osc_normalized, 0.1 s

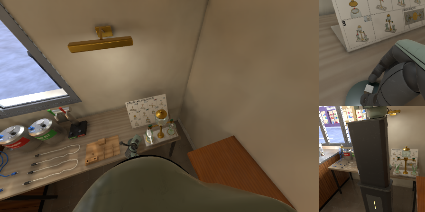R 572 94 33, 37 34 -86, 63 -78 -4, 15, tips 19 32 149, 20 80 150, 8 52 90, -13 48 79. Base. Head -18 50. Camera 103 -24 1042, 61 -20 -77, -31 -95 0

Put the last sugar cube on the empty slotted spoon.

[-0.001, 0.003, -0.003, 0.000, 0.000, 0.000, 0.73, 0.000, 0.000, 0.000, 0.000, 0.000, 0.000, 0.000, 0.000, 0.000, 0.000, 0.000, 0.000, 0.000, 0.000, 0.000, 0.000, 0.000]
